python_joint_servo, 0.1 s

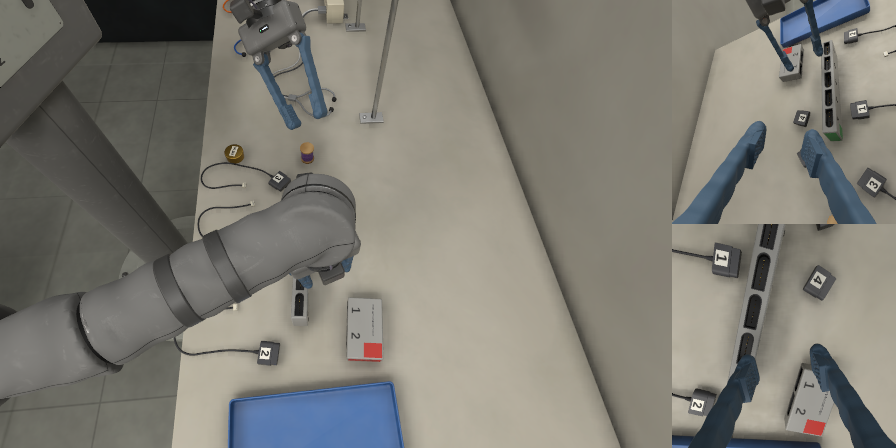R joints 77 28 -78 76 -129 104 -116, 626 -133 912, 1 15 -99, 77 63 10, 55. L joints 52 49 -50 131 -147 78 -40, 525 81 1036, 56 -54 -63, -81 -19 -55, 38. Camera 679 -343 1499, -9 45 -89, 96 27 4
right.servo_j([1.347, 0.495, -1.357, 1.320, -2.259, 1.822, -2.033])
right.gripper.move(0.055)
left.servo_j([0.915, 0.850, -0.880, 2.285, -2.574, 1.364, -0.706])
left.gripper.move(0.038)

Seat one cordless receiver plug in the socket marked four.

right.servo_j([1.366, 0.449, -1.418, 1.352, -2.316, 1.774, -2.103])
left.servo_j([0.923, 0.838, -0.835, 2.278, -2.559, 1.450, -0.566])
